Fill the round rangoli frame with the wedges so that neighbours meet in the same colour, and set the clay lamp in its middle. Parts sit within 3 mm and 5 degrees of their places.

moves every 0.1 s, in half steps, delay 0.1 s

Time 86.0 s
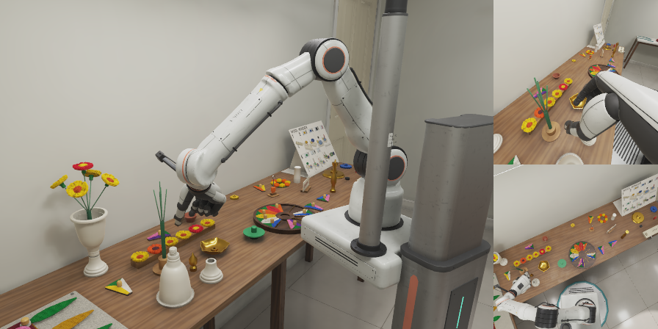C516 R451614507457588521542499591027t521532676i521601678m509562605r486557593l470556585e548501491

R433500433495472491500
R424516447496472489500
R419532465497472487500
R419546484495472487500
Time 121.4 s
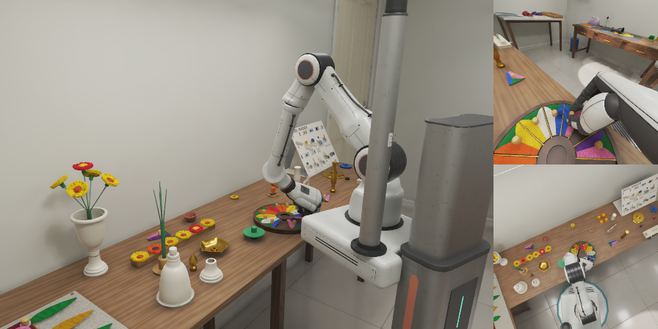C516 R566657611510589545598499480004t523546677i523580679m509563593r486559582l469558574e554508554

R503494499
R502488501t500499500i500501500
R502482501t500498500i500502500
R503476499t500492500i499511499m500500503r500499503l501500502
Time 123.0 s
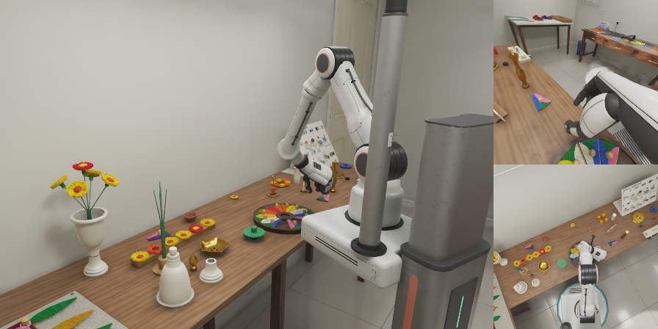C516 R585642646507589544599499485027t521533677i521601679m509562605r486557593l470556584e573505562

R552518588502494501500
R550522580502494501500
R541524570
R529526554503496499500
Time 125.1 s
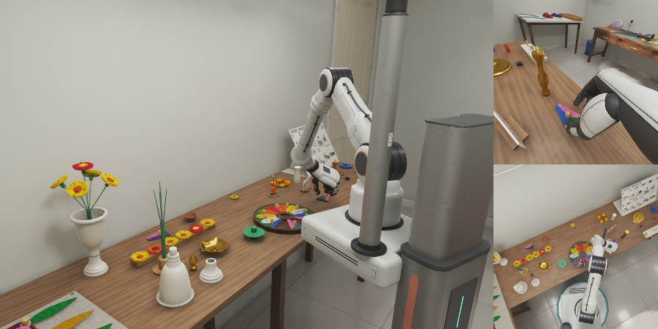C516 R598655672505589545600500490022t521536677i521597679m509562605r486557594l470555585e578521580

R504510511t500504500i500493500
R503510508t500504500i501493500
R503508504t500505500i501492500
R501506503t500505500i501492500
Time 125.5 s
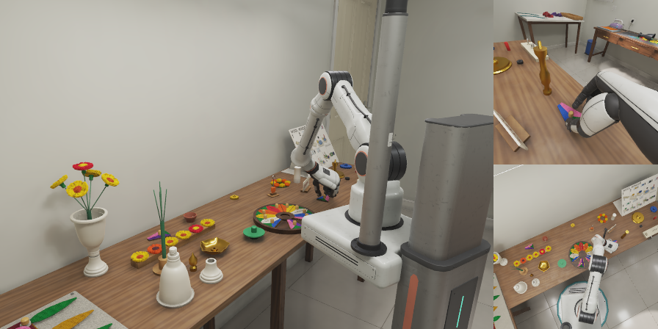C516 R598658674505589545600500490012t522541677i522588679m509562605r486557594l470555585e578524582

R500506500t500505500i501492500
R501504498t500505500i501492499
R502504496t499505500i500497499
Rt499506500
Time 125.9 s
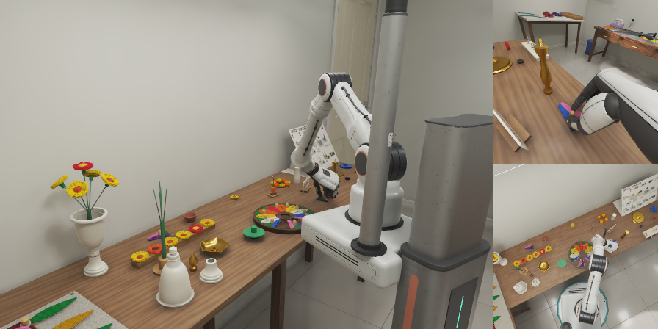C516 R599659675505589545600500490003t522547677i523581679m509562605r486557594l470555585e578524582

Rt499502499i500496499
R501506498t499505498i501491498m500500499r500500499l500500499
Rt499508497i502487496m500500495r500500496l501500496
Rt500512496i502486495l501501496
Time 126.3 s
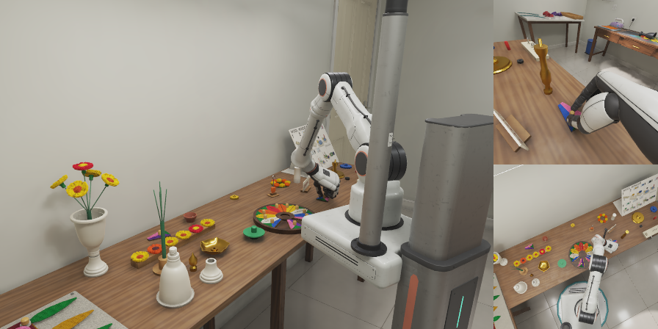C516 R599659675504589545600500490001t522548677i523580679m509562605r486557593l470555584e578524582

Rt500512497m500500495r500500496l501501496
R500504496m500500496r500500496l501501496
Rm500500496r500501496
Rm500500496r500501496l500501497
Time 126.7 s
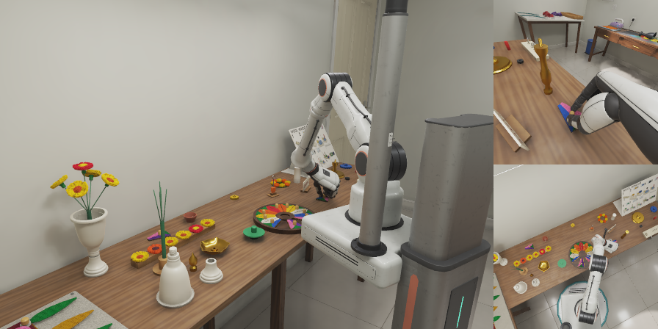C516 R598659675504589545600500490001t523548677i523579678m509562598r486557587l470557578e578524582

Rm500500496r500501496l500501497
R502502496m500500496r500501496l500501497
R502496496m500500496r499501497l500501497
R501484498m500501496r499502498l500501498
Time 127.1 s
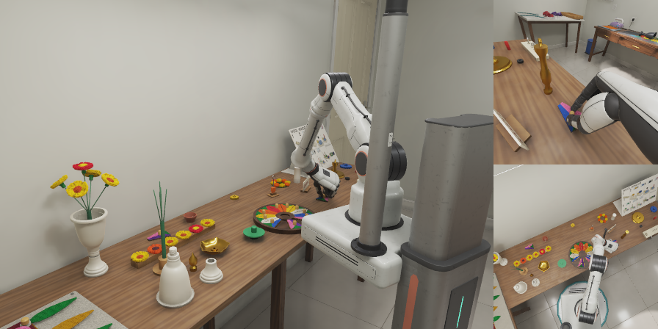C516 R598659675504589545600500490001t523548677i523579678m509562593r486558582l470558574e578524582

R501466498t500510497i502489497r499502498
R497450496t500507498i501493498m500501498l500501499
R489442486501498498500t500506498i501494498m500500501r500501500l501500501
R477442471501496498500i501493498m500500502r500501501
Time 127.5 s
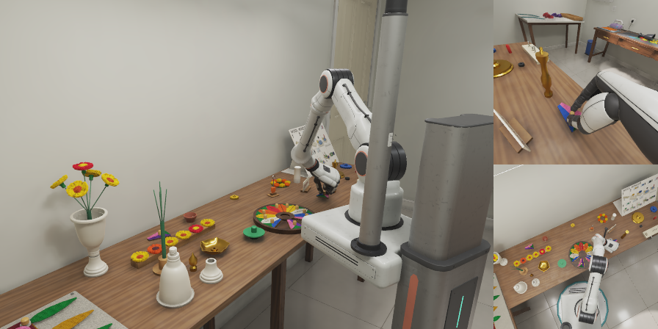C516 R598651674504589545600500490002t522548677i523579679m509564590r485560580l469559572e579518577

R460448451500496500500m500499503r500500502l501499502
R448456439500494500500t500508498i501492497m500500501r500500501
R443468430500492500500t501509498i502491497m500500499r500501499l500500499
R442478424498492499500t501510498i502490497m500501498
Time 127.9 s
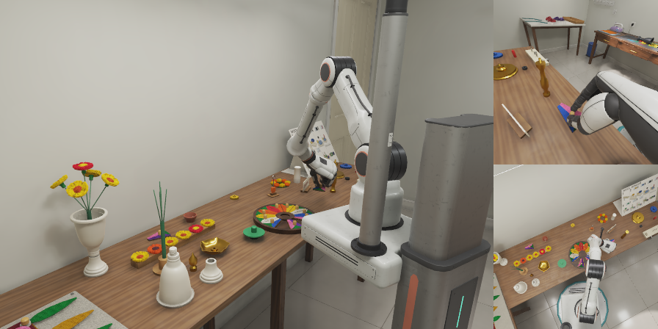C516 R588641663503589546600500495002t521548677i523579678m509563592r486560582l469558574e575507566

R442488424498492499500t501512497i501489497m500500498r500501498
R441492422498492499500i501488496m500500498
R443494421497492501500
R444496419499490502500l500501499
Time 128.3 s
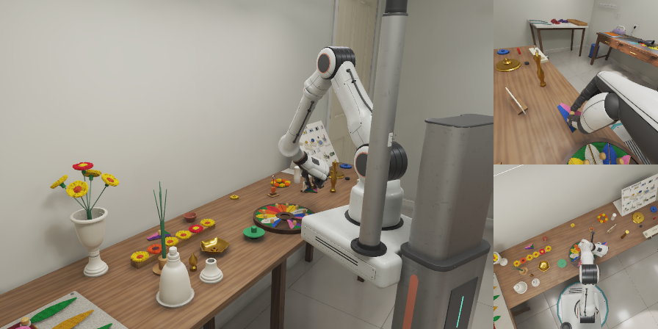C516 R575638646501589546600499501002t521548677i523579679m509564590r486561580l469559573e571501556

R445500422499490502500t502512497i502488496
R442502418497490501500
R444504419498490499500
R447506418499488502500
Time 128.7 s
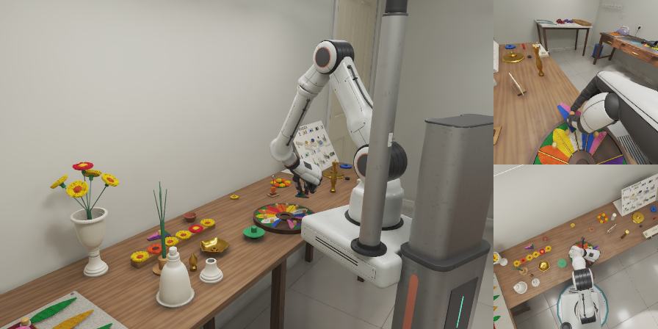C516 R562638629497589546600499508002t522548677i523578679m509564589r486561580l468560572e566498547

R449508419499488502500
R449510419499488502500
R449514419497488501500
R452518421497488501500
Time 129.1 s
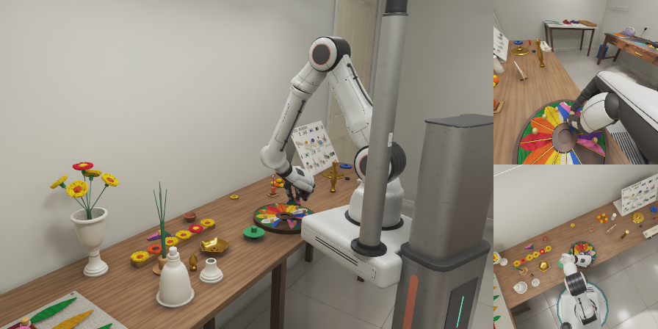C516 R550640611493588546599499517002t522548677i523578679m509564589r486561580l468560572e560496538

R458524428499488502500
R465530436496490503500
R475532452496494503500
R483530467497496501500
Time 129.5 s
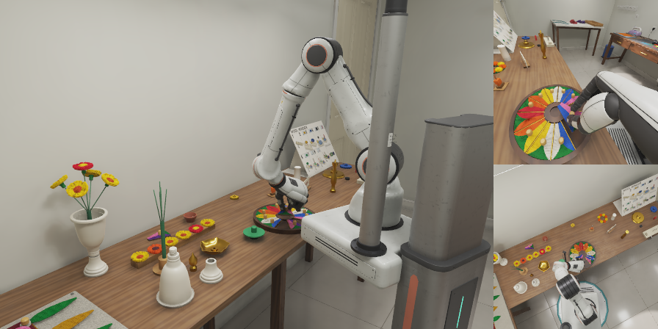C516 R541645596489589545597500524002t522548677i523578679m509564589r486561580l468560572e553499533

R493518483
R500504496497498501500
R502500501t502511497i502490497r499500499
R502500501t502507498i501494498
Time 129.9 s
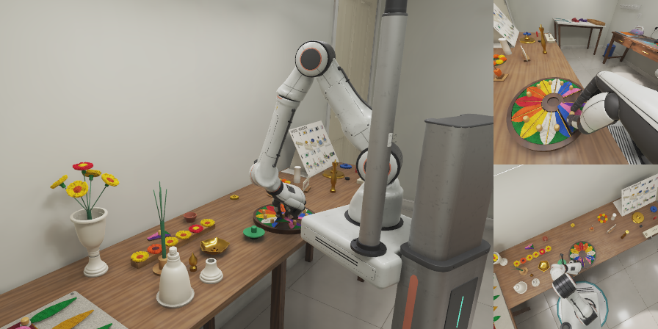C516 R539649593489589544597500525002t522548677i523579679m509564589r486561580l468560572e551500533

R503502499i501495498m500500501r500500501l501499502
R504514497499504502500t501506498m500499503r500499502
R504526497501506503500i501494498m500499503r500499503l501499503
R501528498l501499502
